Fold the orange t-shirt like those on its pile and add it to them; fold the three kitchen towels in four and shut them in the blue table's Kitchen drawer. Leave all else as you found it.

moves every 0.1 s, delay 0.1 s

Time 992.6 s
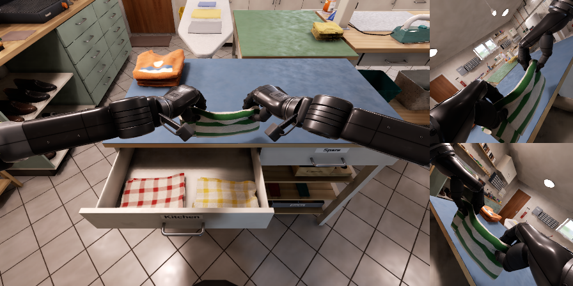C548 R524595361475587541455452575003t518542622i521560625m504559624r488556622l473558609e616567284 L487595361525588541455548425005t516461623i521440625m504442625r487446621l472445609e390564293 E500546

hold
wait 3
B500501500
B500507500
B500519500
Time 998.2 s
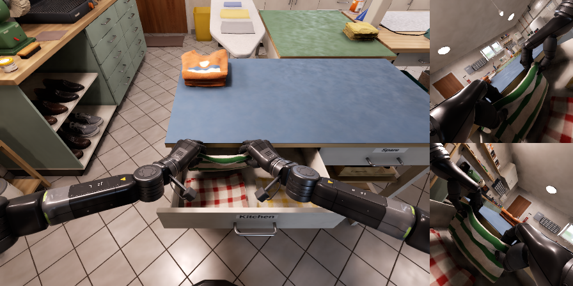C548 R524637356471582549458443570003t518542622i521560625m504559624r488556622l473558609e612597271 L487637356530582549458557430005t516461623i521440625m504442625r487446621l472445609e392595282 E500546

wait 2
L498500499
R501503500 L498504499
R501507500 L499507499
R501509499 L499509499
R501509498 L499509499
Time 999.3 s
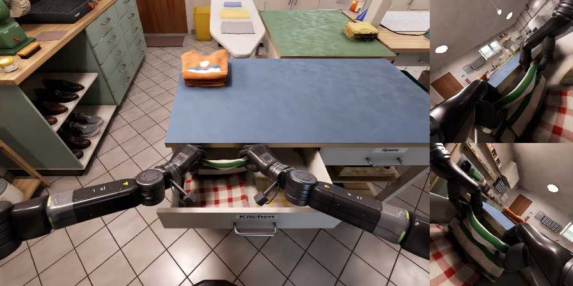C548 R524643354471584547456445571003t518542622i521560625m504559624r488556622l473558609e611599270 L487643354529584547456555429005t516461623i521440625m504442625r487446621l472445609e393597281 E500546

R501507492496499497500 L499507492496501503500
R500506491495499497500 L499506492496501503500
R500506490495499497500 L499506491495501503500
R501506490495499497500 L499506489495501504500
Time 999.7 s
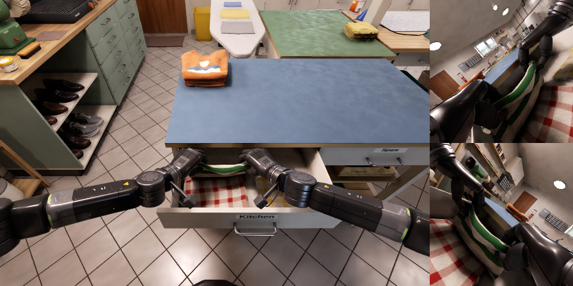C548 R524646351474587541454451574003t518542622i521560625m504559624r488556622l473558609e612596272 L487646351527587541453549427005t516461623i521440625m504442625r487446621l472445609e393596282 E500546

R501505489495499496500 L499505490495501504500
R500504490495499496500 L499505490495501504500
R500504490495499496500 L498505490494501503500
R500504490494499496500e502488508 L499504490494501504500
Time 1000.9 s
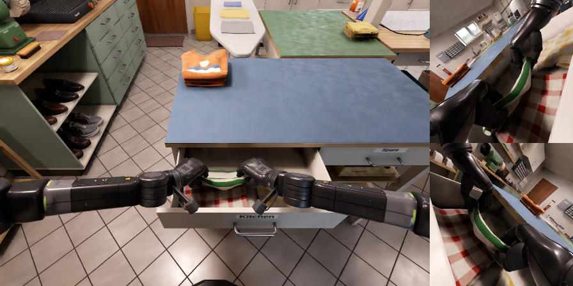C548 R524651341483595524446470578002t518542622i521560625m504559624r488556622l473558609e613588278 L487650341517596524445529422005t517461623i521440625m504443625r487446621l472445609e393587288 E500546

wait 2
R501502497498499498500 L499502497498500502500
R501504494496499497500 L499504494497501503500
R501505493495499496500 L499505492495501504500
R500505493494499496500 L499506493495501504500
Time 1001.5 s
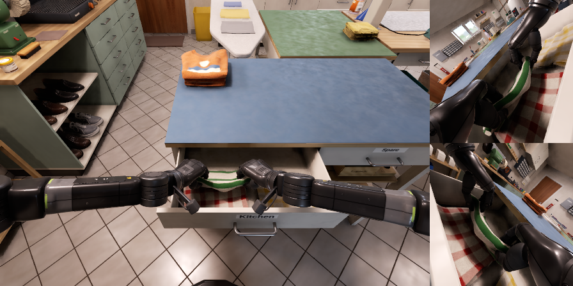C548 R524652339485597520444475579002t518542622i521561625m504559624r488556622l473558609e613586279 L487652339515597520443525421005t517461623i521439625m504443625r487446621l472445609e394586289 E500546

R500506494495498496500 L499505494495502504500
R500506494495497496500 L499507494495503504500
R501506494495497495500 L499506495495503504500
R501505496495498495500 L499506495495502504500
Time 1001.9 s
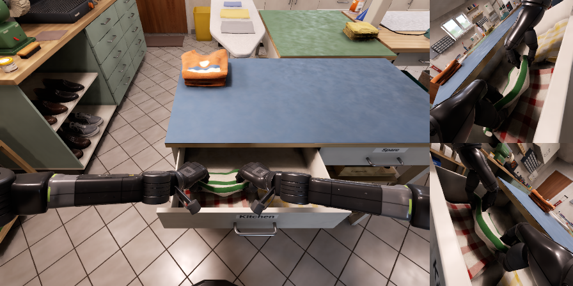C548 R524654337490599513440484579003t518542622i521561625m504559624r488556622l473558609e611584282 L487655337510599513440516422004t517461623i521439625m504443625r487446621l472445609e395584291 E500546

R501504497496499497500 L499504497497501503500
hold
hold
hold
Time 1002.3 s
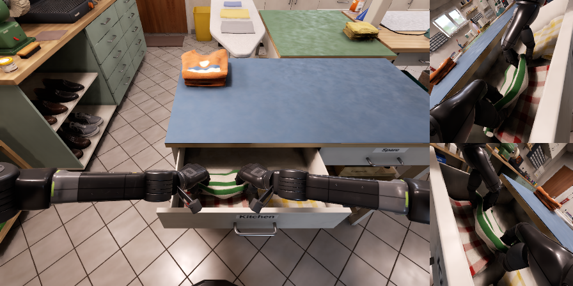C548 R524655336492599509439488579003t518542622i521561625m504559624r488556622l473558609e610583284 L487656337508599510439513422004t517461623i521439625m504443625r487446621l472445609e396583293 E500546

R501500499
Rm500498500
R501500498500499499500t498503499i499494498m501500500r500502500l499502500 L499500499499500501500t499493498i500507498m500501499r500498501l500497500
R500500497499499498500t497494502i500499500m500503501r500505500l499505500 L499500498498500502500t498501500i500503499m500498500r500495500l500494500
R500500496498500498500t497483502i500508500m500510501r500513500l498513500 L499500496498500502500t498512501i500494500m500490500r501492500l500490500
R500500496t497488502i500502500m500504501r500506500l500506500 L499499496498500502500t497507501i500500499m500496500r500494500l501494500
R499499496499500499500t497485501i500507500m500507500r500508499l501508500 L500499496t497511501i500495500m500493501r500491500l500492500
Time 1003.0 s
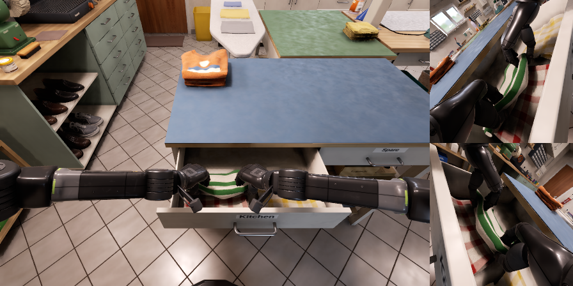C548 R524656336494600508439490579017t516532624i521565625m504565625r487565622l471567609e610582284 L487656336506600508439510422015t516467624i521436625m504437625r488440621l472437609e397582294 E500546

Rt499495501i500502500m500502500r500502499l501502500 L501498497t499504500i500498500m500498500r500495500l500496500
R499498498499500499500t500493500i500507500m500508500r500508500l500508500 L501499497499501501500t500508500i500492500m500493500r500491500l500491500
R500497498498500499500t500494500i500507500m500508500r500508500l500508500 L501497498t500509500i500490500m500490500r500490500l500490500
R499493498498500499500 L500494498498500501500t500508500i500492500r500491500
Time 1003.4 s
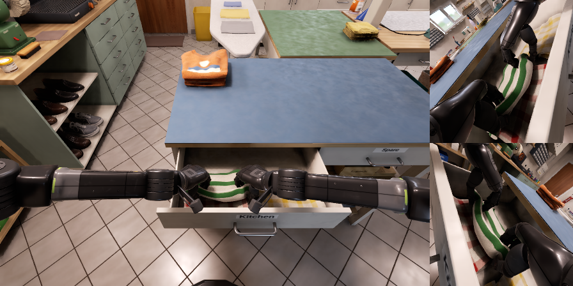C548 R524656335495600507439492579033t515523624i521570625m504571625r487571622l472573609e610582285 L487656335505600506438508422029t515476624i521431625m504431625r488431622l472429609e398581294 E500546

R499490497498500499500 L500490497498500501500m500495500
R499486496498500498500 L500485497498500502500
R500482496498500498500 L500482496498500502500e501485506
R500479496 L500479496e499484505
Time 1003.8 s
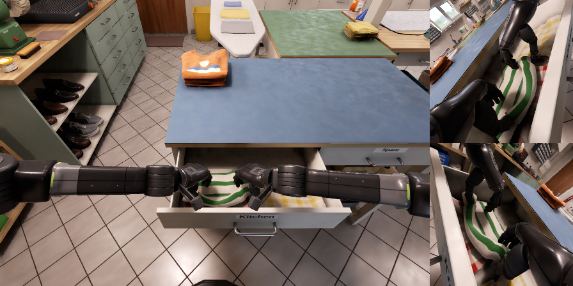C548 R524652334497600504439496579042t515518624i521575625m504576625r487576621l473578609e610579286 L487652334503600504438504422042t515482624i521425625m504425625r488424622l472423609e397577296 E500546

R500477497t500501500r500498500l500499500 L500478496500500500500t500498500r500502500l500502500e497485503
R500475498501500501500i500499500m500499500r500499500 L500474498502500499500t500499500i500501500m500501500r500501500l500501500
R500470501503500502500t500503500i500498500m500498500r500498500l500498500 L500470501503500497500t500497500i500502500m500503500r500502500l500502500
R500466505506500504500t500503500i500499500m500500501r500496500l500495500e509485495 L499466506505500496500t500497500m500501500r500502500
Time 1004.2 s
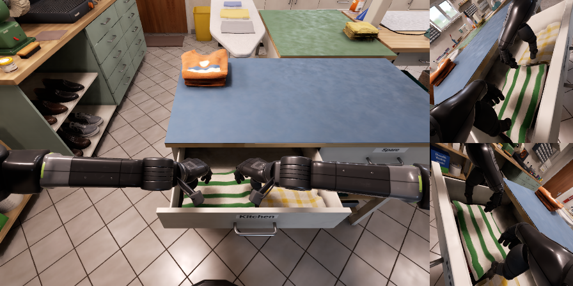C548 R524643333497600504439495579041t515519624i521574625m504575625r487575621l473577609e613574286 L487643333503600505438505422041t515481624i521425625m504425625r488425622l472424609e395572296 E500546

R500464509507499505500t501509499i500496500m500499500r500498500l500498500 L499465509506500495500t501491499i500504500m500502500
R501476507505500504500t500501500i500499500 L499475507505500496500t500499500i500501500
R500490503502500502500t500506499i500496499m500497499 L500489503
Rt500496500i500501500m500498500 L500498500
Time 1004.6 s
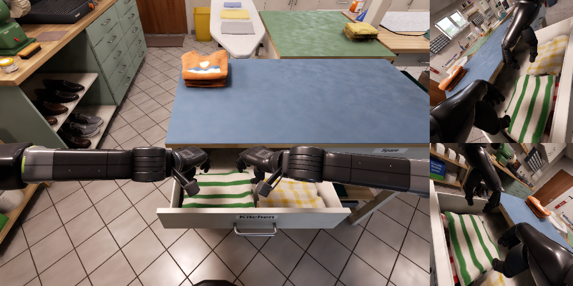C548 R524633336492599511439486578033t515524624i521572625m504574625r487572621l473574609e615571284 L487633337508599511439514422033t515476624i521428625m504427625r488427622l472425609e392569295 E500546

hold
Rt500496501 Lt500501500
R500495499501501501500i500500501 L497493500502500499500
R500490498504503503500 L492484501504500497500
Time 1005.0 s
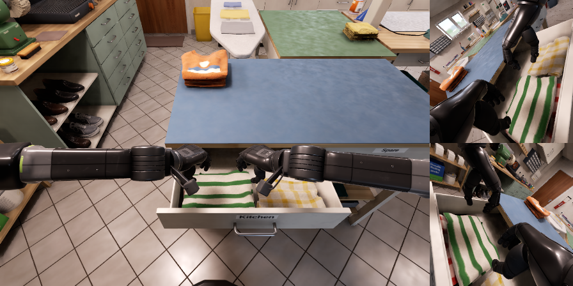C548 R524633337491599511439486578036t515521624i521572625m504572625r487572621l473575609e615571284 L487632337509599511439514422036t515478624i521428625m504427625r488427622l472425609e392569294 E500546

R500487497507504505500t500503500i500499500m500499500r500499500l500499500 L487476502505500496500
R500488495508505505500t500501500 L484474503506500496500
R500490495508506505500i500499499m500499500 L484475502507498495500t500502500i500498500m500498500r500498500l500499500
R501492494508508505500 L482476503507496495500
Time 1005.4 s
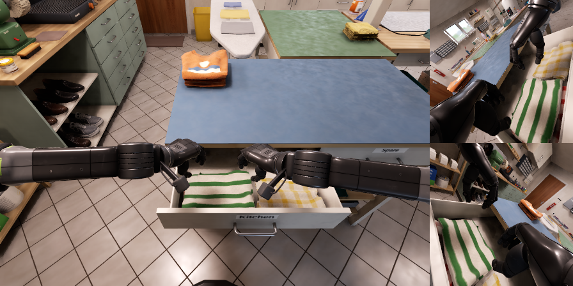C548 R524628336487597520445476580033t515523625i521571626m504571625r487572621l473574609e618574280 L482624338513597518440522423036t515479624i521428625m504427625r488427622l472425609e385566289 E500546

R501494493509509505500t500501500i500499500m500499500r500499500l500499500 L481478502507494495500t500503500i500497500m500497500r500497500l500497500
R501495492510510505500 L479479502508493495500
R501497490510510505500t500503499l500499500 L479481501508493495500t500504500i500497500m500497500r500497500l500496500e483499479
R501497489510511505500t500501500m500499500 L477480502508493495500e483497478
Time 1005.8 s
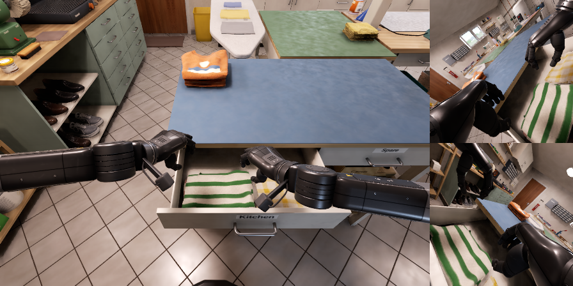C548 R524626334483593534457463582032t515523625i521570625m504571625r488571621l473573609e619581275 L475615340518594529448534422042t515481624i521424625m504424625r488424622l472422609e378566280 E500546

R501497487510511504500t500503500i500499500r500499500l500499500 L476481502507493495500t500504500i500497500m500497500r500496500l500497500e484497477
R501498487510510504500t500506499i500497499m500499500 L475483502507493495500e484499475
R500499489509508504500t500499500i500499500 L479487502506494497500i500498500r500498500
R500500494 L488492501
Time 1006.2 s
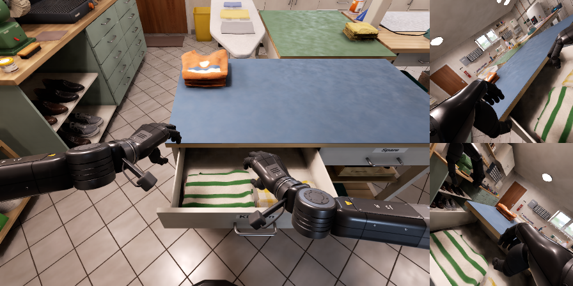C548 R525625330483586548471449581026t515528624i521568625m504570625r488570621l473572609e618589271 L466608341521589540458545421049t515485624i521421625m504421625r488420622l472419609e372565272 E500546

hold
L500500500500500500500
hold
hold
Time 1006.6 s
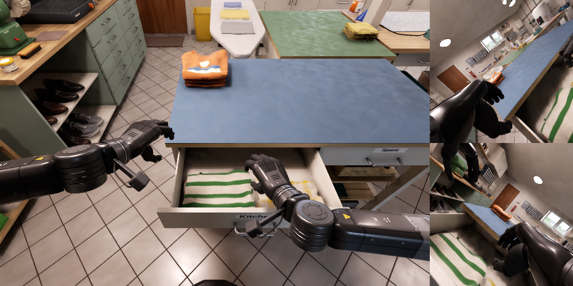C548 R525625329483585551474447580030t515524624i521569625m504569625r488570621l473572609e617590271 L464607341521588542460547421050t515486624i521421625m504421625r488420622l472419609e372565271 E500546

hold
hold
B496500500
B485500500
B469500500
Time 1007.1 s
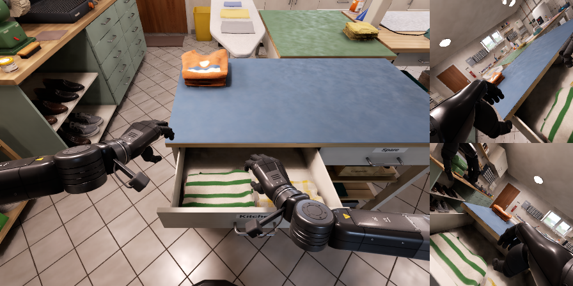C548 R525625329483585550474447581030t515524624i521569625m504569625r488570621l473572609e617589269 L464608341521589541460546421050t515486624i521421625m504421625r488420622l472419609e372565269 E500546

B455500500
B447500500
B447500500
B455500500
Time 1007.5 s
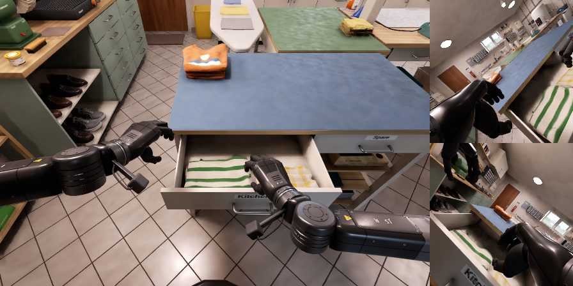C548 R525624329483584551474446580030t515524624i521569625m504569625r488570621l473572609e618590272 L464607341521588542460547422050t515486624i521421625m504421625r488420622l472419609e371565272 E500546

B468500500
B486500500
hold
hold
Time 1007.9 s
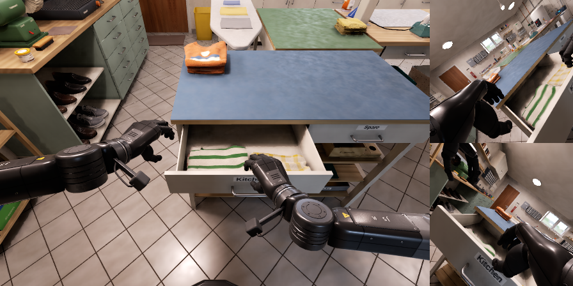C548 R525625331483585551474447580030t515524624i521569625m504569625r488570621l473572609e617590272 L464607343521588542460547421050t515486624i521421625m504421625r488420622l472419609e372565273 E500546

hold
hold
hold
hold
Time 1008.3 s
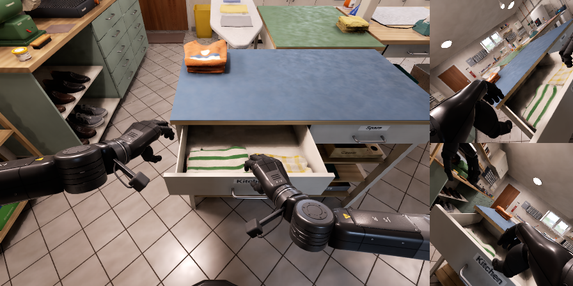C548 R525625329483585551474447580030t515524624i521569625m504569625r488570621l473572609e617590271 L464607341521588542460547421050t515486624i521421625m504421625r488420622l472419609e372565271 E500546

hold
hold
R500507497502503501500
R499515493505506501500t500501500
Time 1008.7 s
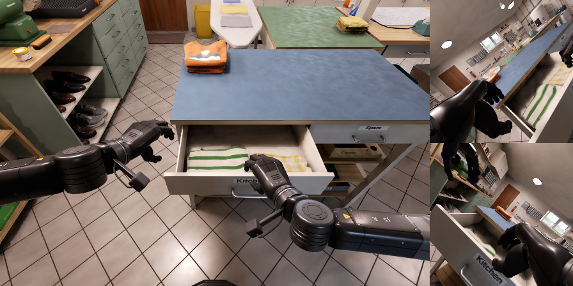C548 R525625329484584551475446580030t515524624i521569625m504569625r488570621l473572609e617590270 L464607341521588542460547421050t515486624i521421625m504421625r488420622l472419609e372565271 E500546

R498520491506508501500
R498520492507508501500
R499519492507508502500
R499520492507508502500l500499500
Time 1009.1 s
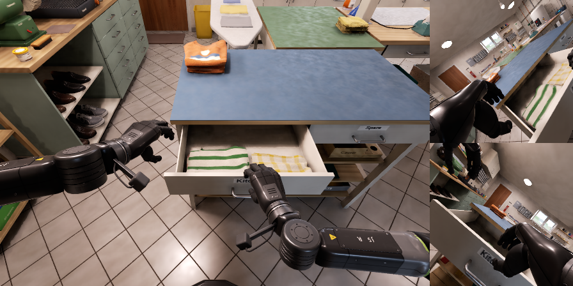C548 R524633326488579560484439577029t515525624i521569625m504569625r488570621l473572609e612600267 L464607341521588542460547421050t515486624i521421625m504421625r488420622l472419609e372565271 E500546

R499519493506507501500m500499500e487519494
R499520494506506501500e487517495
R499519494505506500500
R499520494505506500500m500501500r500499500
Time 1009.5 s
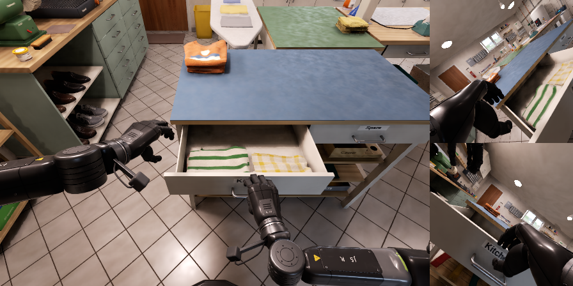C548 R524641324493574567492433573029t515525624i521569625m504569625r488570621l473571609e607607264 L464607341521588542460547421050t515486624i521421625m504421625r488420622l472419609e372565271 E500546

R499519495505506500500i500499500m500500501
R499520497505506501500
R499519501504505501500m500499500
R500519506503504500500
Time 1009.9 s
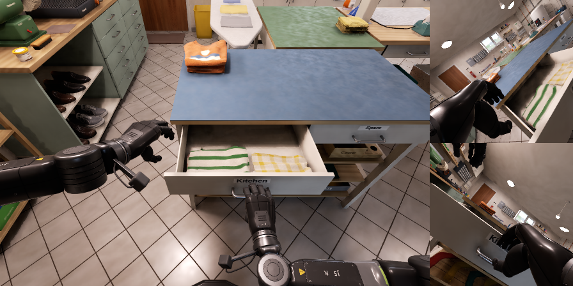C548 R524648323497569572498428569028t515525624i521568625m504569626r488569621l473571609e602614262 L464607341521588542460547421050t515486624i521421625m504421625r488420622l472419609e372565271 E500546

R500518511503503500500e488507504
R500517513502503500500
R500515514
R501512513
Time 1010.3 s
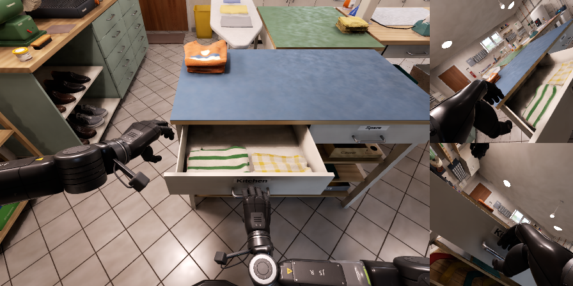C548 R524655328500567574500426567028t515525624i521568625m504568625r488569621l473571609e598616263 L464607341521588542460547421050t515486624i521421625m504421625r488420622l472419609e372565271 E500546

R501508510
R501506507500500500500
R501503504
hold
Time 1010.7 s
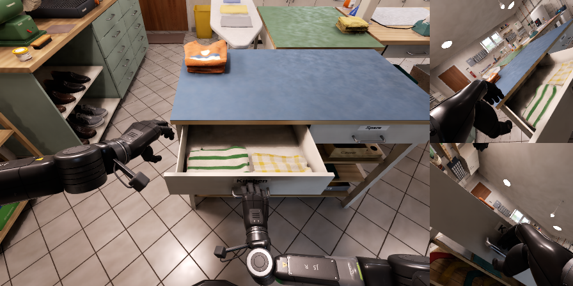C548 R524658331501567574500426567028t515525624i521568625m504568625r488569621l473571609e597617264 L464607341521588542460547421050t515486624i521421625m504421625r488420622l472419609e372565271 E500546

hold
Rt500502500i500497500m500497500r500498500l500498500
Rt500505500i500495500m500495500r500496500l500495500
Ri500495500r500496500
Rt500504500i500495500m500495500r500496500l500495500
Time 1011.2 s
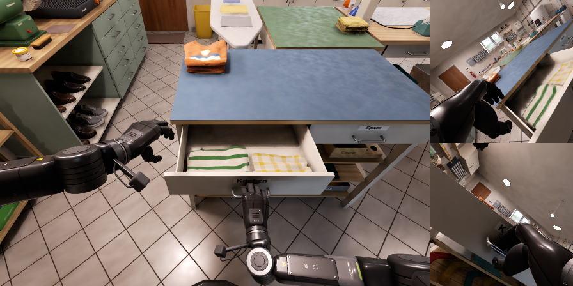C548 R524658331500567574500426567020t515529624i521564625m504564625r488565621l473567609e597617264 L464607341521588542460547421050t515486624i521421625m504421625r488420622l472419609e372565271 E500546

Rt500504500i500495500m500495500r500496500l500495500
Rt500504500i500495500m500495500r500496500l500495500
Rt500504500i500495500m500495500r500496500l500495500
Rt500504500i500495500m500495500r500496500l500495500
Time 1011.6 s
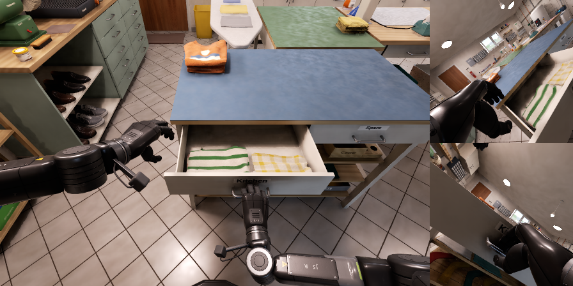C548 R524658331500567574500426567010t516533624i521558626m504558625r488561621l473561609e597617264 L464607341521588542460547421050t515486624i521421625m504421625r488420622l472419609e372565271 E500546

Rt499504500i500495500m500495500r500496500l500495500
Rt499504500i500494500m500495500r500496500l500495500
Rt500501500i500496500m500498500r500495500l500494500
Rt501505498i500498498m500499499r500492500l500494500
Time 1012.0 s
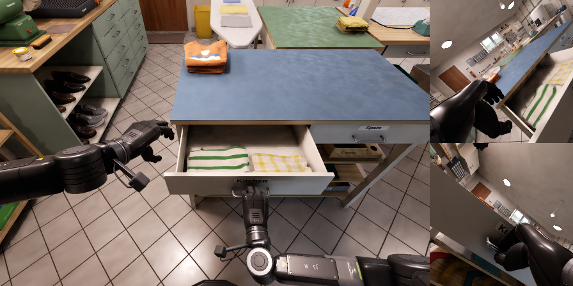C548 R524658331500567574500426567002t515536625i521553626m504553626r487556622l473555610e597617264 L464607341521588542460547421050t515486624i521421625m504421625r488420622l472419609e372565271 E500546

Rt501512496i499495497m500498498r500494500
Rt502518493i499493496m500497498r500497499
Rr501496498
Rm500497498r501495498l500498499
Ri500493498r501496498
Rt501515495m500497499
Rr501496498
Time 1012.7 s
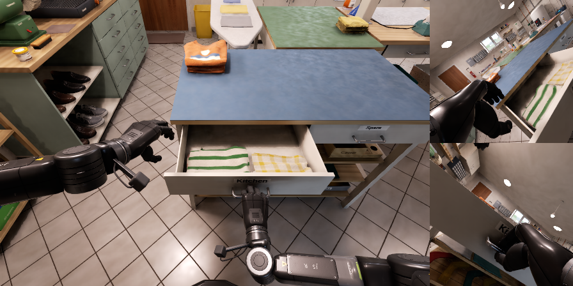C548 R524658331501567574500426567000t515538624i521551625m504552625r487554622l472552609e597617264 L464607341521588542460547421050t515486624i521421625m504421625r488420622l472419609e372565271 E500546

hold
R500499501
R500499503
R500499508t501516494i499494497m500498499l501498499
R500499513i499495498
R500499518m500500499
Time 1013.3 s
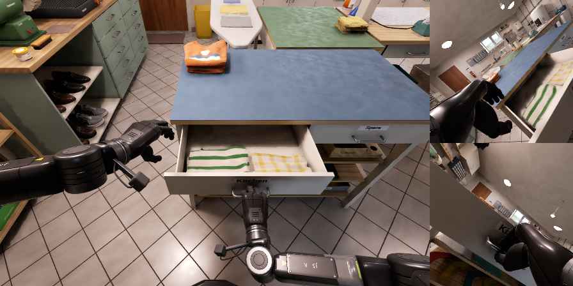C548 R524658333501567574500426567000t515537624i521550624m504551624r488553622l472551609e596617265 L464607342521588542460547421050t515486624i521421625m504421625r488420622l472419609e372565271 E500546

R500498522l501499500
R501498526e495496513
R501498529m500499500e494495515
R501498531e494495515
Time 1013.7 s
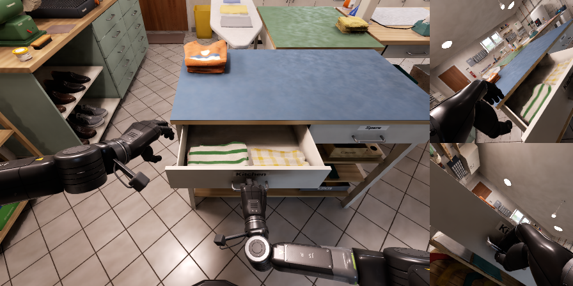C548 R524658341501567574500426567000t515538624i521550625m504551624r488553622l473552609e594615269 L464607341521588542460547421050t515486624i521421625m504421625r488420622l472419609e372565271 E500546

R501498532e493496514
R501498533e492496514
R501498533i500496498e491496514
R501498533e491496514
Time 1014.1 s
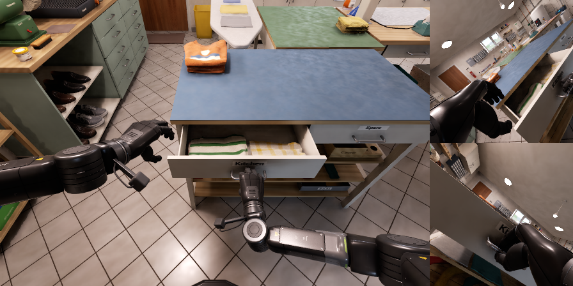C548 R524658352501567574500426567000t515538624i521550625m504551624r488553622l473552609e591614274 L464607341521588542460547421050t515486624i521421625m504421625r488420622l472419609e372565271 E500546

R501498533m501500500e490496514
R501498533r500496498e489495514
R501498533e488495514
R501498532
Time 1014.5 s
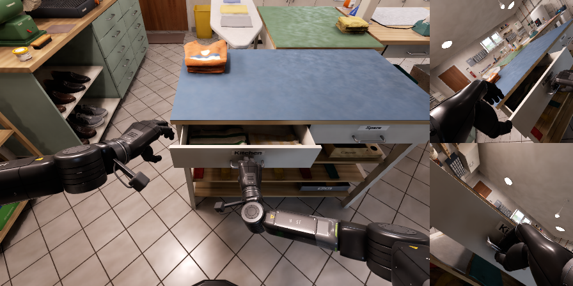C548 R524658364501567574500426567000t515538624i521550624m505551624r487552622l473552609e587612279 L464607341521588542460547421050t515486624i521421625m504421625r488420622l472419609e372565271 E500546

R501498531m500498499
R502498529
R502498528
R502498526
